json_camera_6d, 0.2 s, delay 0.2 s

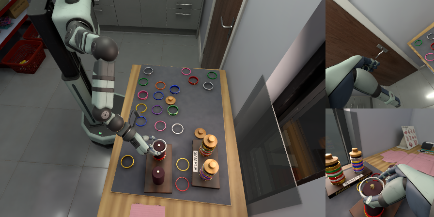R -25 159 799, 71 20 67, 30 78 -55, 36, tips 15 6 105, 12 71 105, 5 38 53, -8 36 47. L -6 -610 969, -1 56 83, -98 14 -11, 81, tips 13 10 103, 18 -89 104, 3 -89 105, -11 -90 102. Base. Camera 893, 1 -56 -83
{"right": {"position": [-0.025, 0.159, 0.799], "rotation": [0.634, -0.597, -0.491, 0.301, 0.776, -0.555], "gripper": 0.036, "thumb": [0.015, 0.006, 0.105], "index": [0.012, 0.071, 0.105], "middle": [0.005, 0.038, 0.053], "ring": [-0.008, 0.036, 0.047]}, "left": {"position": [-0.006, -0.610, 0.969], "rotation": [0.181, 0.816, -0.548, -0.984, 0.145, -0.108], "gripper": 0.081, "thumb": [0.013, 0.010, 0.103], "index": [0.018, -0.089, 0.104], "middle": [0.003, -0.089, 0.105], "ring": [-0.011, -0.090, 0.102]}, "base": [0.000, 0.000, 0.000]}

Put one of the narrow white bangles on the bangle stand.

{"right": {"position": [-0.025, 0.188, 0.842], "rotation": [0.634, -0.598, -0.490, 0.301, 0.775, -0.556], "gripper": 0.020, "thumb": [0.014, 0.018, 0.104], "index": [0.013, 0.060, 0.104], "middle": [0.005, 0.037, 0.054], "ring": [-0.008, 0.035, 0.047]}, "left": {"position": [-0.006, -0.610, 0.970], "rotation": [0.181, 0.816, -0.548, -0.984, 0.145, -0.107], "gripper": 0.081, "thumb": [0.013, 0.010, 0.103], "index": [0.018, -0.089, 0.104], "middle": [0.003, -0.089, 0.105], "ring": [-0.011, -0.090, 0.102]}, "base": [0.000, 0.000, 0.000]}
